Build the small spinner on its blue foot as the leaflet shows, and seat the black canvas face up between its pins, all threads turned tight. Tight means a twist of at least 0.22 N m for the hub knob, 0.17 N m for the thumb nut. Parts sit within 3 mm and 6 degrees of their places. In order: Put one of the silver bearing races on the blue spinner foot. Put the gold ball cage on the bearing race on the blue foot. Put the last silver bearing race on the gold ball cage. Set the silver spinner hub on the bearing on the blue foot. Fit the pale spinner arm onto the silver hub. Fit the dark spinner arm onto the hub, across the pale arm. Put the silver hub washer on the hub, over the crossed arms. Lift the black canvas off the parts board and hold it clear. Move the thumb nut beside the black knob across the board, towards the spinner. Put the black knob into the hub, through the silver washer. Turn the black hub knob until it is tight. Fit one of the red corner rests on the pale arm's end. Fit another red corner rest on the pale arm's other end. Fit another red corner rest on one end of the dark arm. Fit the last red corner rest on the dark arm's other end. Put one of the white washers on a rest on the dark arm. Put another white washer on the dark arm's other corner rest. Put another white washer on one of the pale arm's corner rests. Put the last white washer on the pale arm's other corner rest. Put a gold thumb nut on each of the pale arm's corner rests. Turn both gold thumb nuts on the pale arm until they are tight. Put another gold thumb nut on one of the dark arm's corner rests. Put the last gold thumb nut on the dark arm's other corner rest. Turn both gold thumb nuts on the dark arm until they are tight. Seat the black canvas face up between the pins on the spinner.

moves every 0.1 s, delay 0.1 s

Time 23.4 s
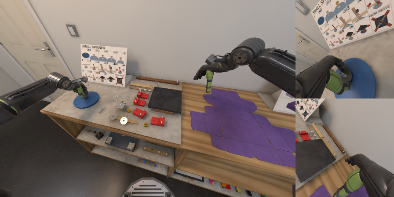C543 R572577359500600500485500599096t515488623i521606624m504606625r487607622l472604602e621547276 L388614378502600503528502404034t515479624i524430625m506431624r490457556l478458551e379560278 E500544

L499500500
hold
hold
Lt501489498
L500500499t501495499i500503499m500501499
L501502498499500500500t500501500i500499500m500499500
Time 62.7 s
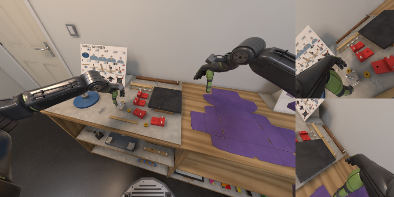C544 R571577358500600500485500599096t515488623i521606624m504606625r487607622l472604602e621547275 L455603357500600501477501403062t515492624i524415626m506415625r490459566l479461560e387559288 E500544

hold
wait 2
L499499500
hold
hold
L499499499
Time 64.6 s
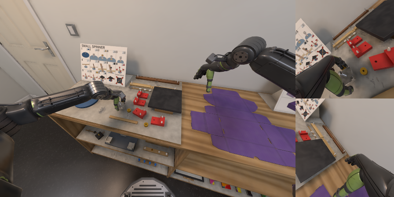C544 R572577358500600500485500599096t515488623i521606624m504606625r487607622l472604602e621547276 L455615357500600501477501403062t515492624i524415626m506415625r490459566l479461560e387563287 E500544

hold
hold
Lt500495500i500504500m500505500
hold
Li500504500m500505500
Lt500496500i500504500m500505500
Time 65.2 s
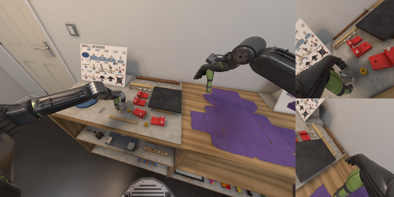C544 R572577358500600500485500599096t515488623i521606624m504606625r487607622l472604602e621547276 L455615357500600501477501403055t515488625i524418626m506419625r490459566l479461560e387563287 E500544

Lt500496500i500505500m500505500
Lt500496500i500505500m500505500
Lt500501500i500506500m500501500
L499499499t500500499i500501500
Lt500491499i499504499m500504499r500500499l500500499
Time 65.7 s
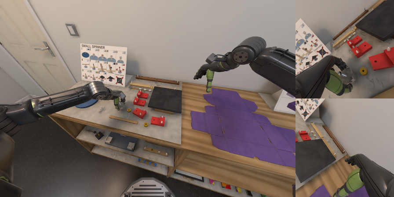C544 R572577358500600500485500599096t515488623i521606624m504606625r487607622l472604602e621547276 L455615357500600501477501403048t515487625i524424626m506423626r490459566l479461560e387563287 E500544

Lt501480497i499507498m500509497r500500497l500500497
Lt502475496i499511498m500511497
Lm500511497r500500497l501500497
L500496499t502476495i499512498m500512497r500500497l501499498
L500493499l501499498
L500486499r500500497l500500498
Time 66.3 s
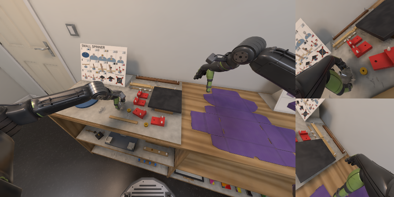C544 R572577358500600500485500599096t515488623i521606624m504606625r487607622l472604602e621547275 L455615357500600500477501403045t515484624i524424625m507424625r490459562l479460556e387563287 E500544

L500479499
L500476499t501477495r500499497l500500498
L499480499
L499486499
Lr499499498l500499498
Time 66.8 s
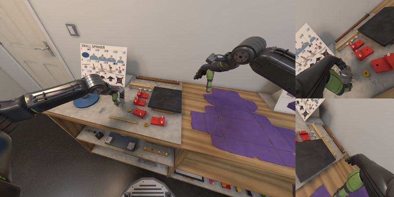C544 R572577358500600500485500599096t515488623i521606624m504606625r487607622l472604602e621547275 L455606357500600501477501403045t515484624i524424625m507424625r490459558l479460553e386560287 E500544

hold
hold
L500484499
L500470499
L500468499
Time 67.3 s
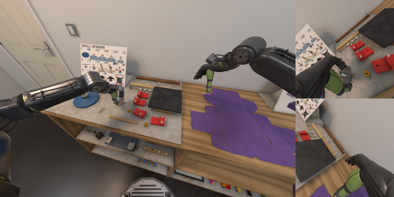C544 R572577358500600500485500599096t515488623i521606624m504606625r487607622l472604602e621547275 L455602357500600500477501403045t515484624i524424625m507424625r490458556l478459551e386558287 E500544

L500475499e502487503
L500485500
hold
L499499499
hold
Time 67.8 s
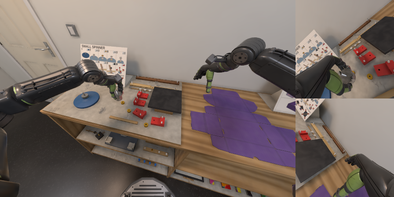C544 R572577358500600500485500599096t515488623i521606624m504606625r487607622l472604602e621547275 L455592357500600501477501403045t515484624i524424625m507424625r490458556l478459551e387554288 E500544

L500498498500500500500
hold
L500498499 B500500497
B500500486
B500501472
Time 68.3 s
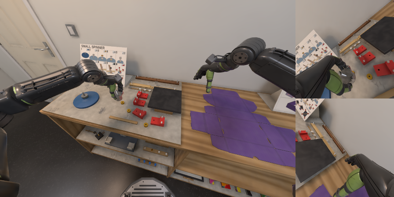C544 R572577358500600500485500599096t515488623i521606624m504606625r487607622l472604602e621547276 L455592357500600500477500403045t515484624i524424625m507424625r490458556l478459551e387554288 E500544

B500501457
B499501446
B499501437
B499502431
B500502428
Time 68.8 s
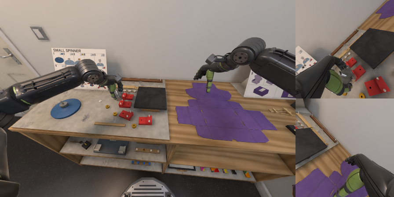C544 R572577358500600500485500599096t515488623i521606624m504606625r487607622l472604602e619547279 L455592357500600500477500403045t515484624i524424625m507424625r490458556l478459551e385554285 E500544

L499499499 B500502429
B500501434
Lt503477495m499512497r500499499l500499500 B499501440
B499501450
B500501461
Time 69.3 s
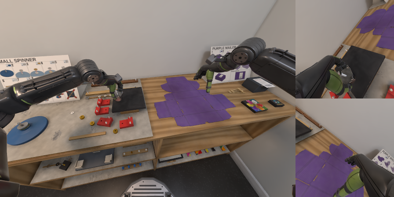C544 R572577358500600500485500599096t515488623i521606624m504606625r487607622l472604602e620547278 L455592357500600500477500403045t516484624i524424625m506424625r490458556l478458551e386554286 E500544

B500501476
B500500490
hold
Lt500477495
hold
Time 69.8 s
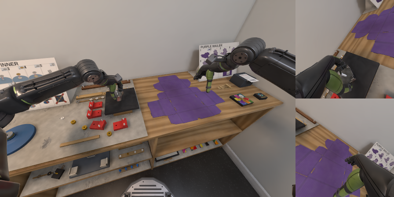C544 R572577358500600500485500599096t515488623i521606624m504606625r487607622l472604602e621547275 L455592357500600500477500403045t517484624i524424625m506424625r490457556l478458551e387554288 E500544

hold
L484497492500497500500
L466496485500493500500
L452495480500488500500
L444495477500485500500
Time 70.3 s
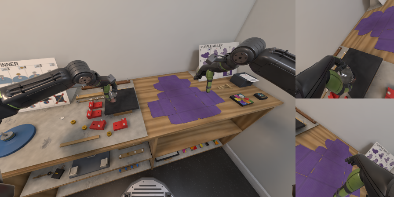C544 R571577358500600500485500599096t515488623i521606624m504606625r487607622l472604602e621547275 L445592352500600500484500401045t516484624i524424625m506424625r490457556l478458551e382554283 E500544

L442495476500483500500
L441495475500482500500
L442496476499481500500
L443496476499480500500
L443496476500479500500
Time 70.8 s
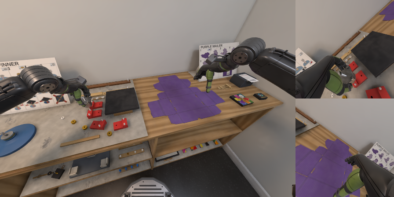C543 R572577358500600500485500599096t515488623i521606624m504606625r487607622l472604602e621547276 L414590340501600501518500402045t516484624i524424625m506424625r490457556l478458551e369554259 E500544

L443497476500479501500
L443497476499478501500
L442498476499478500500
L442499476500479500500
L442499476500479501500
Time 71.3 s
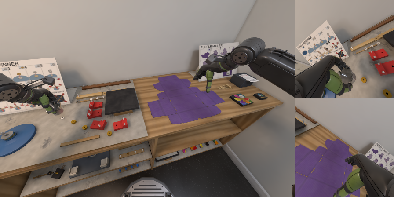C543 R572577358500600500485500599096t515488623i521606624m504606625r487607622l472604602e621547276 L382589327501600500556500417045t516484624i524424625m506424625r490457556l478458551e365553238 E500544

L443499475500480501500e500501475
L443500476500481500500e500502477
L443502476500483500500e501501480
L443503476500485501500e502500483
L446505477500488501500e502501485
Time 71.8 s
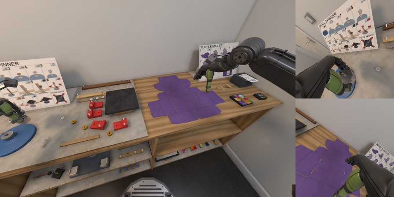C543 R572577359500600500485500599096t515488623i521606624m504606625r487607622l472604602e621547276 L350591314501600501581499442045t516484624i524424625m506424625r490457556l478458551e366553224 E500544

L451505479500491500500
L461505482500495500500
L474504487
L487501493
L497499498500500501500
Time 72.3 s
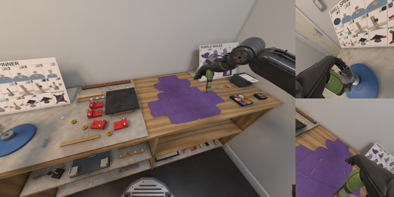C543 R572577359500600500485500599096t515488623i521606624m504606625r487607622l472604602e621547276 L328594305501600501587499451045t515484624i524424625m506424625r490457556l478458551e367553218 E500544

hold
hold
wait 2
L502497500
L503497500
hold
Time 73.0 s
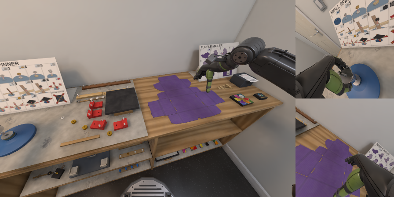C543 R572577359500600500485500599096t515488623i521606624m504606625r487607622l472604602e621547276 L328594305501600501587500451045t515484624i524424625m506424625r490457556l478458551e367553218 E500544

Lt500477495
hold
hold
L502501499499500501500
L503505499
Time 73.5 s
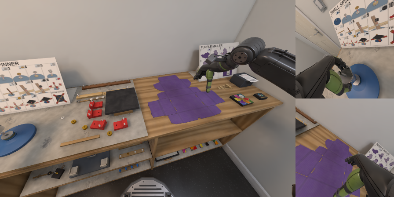C543 R572577359500600500485500599096t515488623i521606624m504606625r487607622l472604602e621547276 L328594305501600501587500451045t515484624i524424625m506424625r490457556l478458551e367553218 E500544

L503505499499501501500
L502504499
L501504499
L501505499
L501507499
